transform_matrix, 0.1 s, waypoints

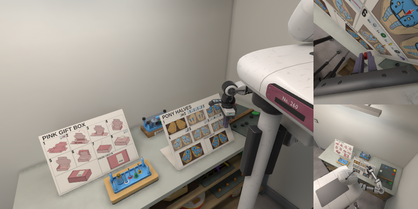R 543 75 134, 1 0 -100, 100 -8 1, 12. Base. Camera -270 436 730, 89 2 -46, -3 -100 -9
matrix: 0.077 0.997 0.006 0.543 0.997 -0.077 -0.001 0.075 -0.001 0.006 -1.000 0.134; gripper: 0.012
base: 0.000 0.000 0.000

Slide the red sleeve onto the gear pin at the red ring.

matrix: -0.015 1.000 -0.001 0.499 1.000 0.015 0.005 0.162 0.005 -0.001 -1.000 0.141; gripper: 0.000
